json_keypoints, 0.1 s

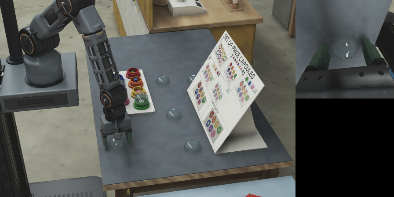R 306 -290 13, 0 0 -100, -98 -18 0, 75. Base. Camera 245 -1666 1084, 11 83 -55, 99 -14 -2
{"arm": {"points": [305.9, -289.8, 132.8, 352.5, -281.2, 12.8, 259.3, -298.6, 12.9]}, "base": [0.0, 0.0, 0.000]}

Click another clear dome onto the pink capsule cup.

{"arm": {"points": [305.2, -289.4, 133.2, 352.2, -280.9, 13.3, 259.1, -298.7, 13.0]}, "base": [0.1, 0.0, 0.000]}
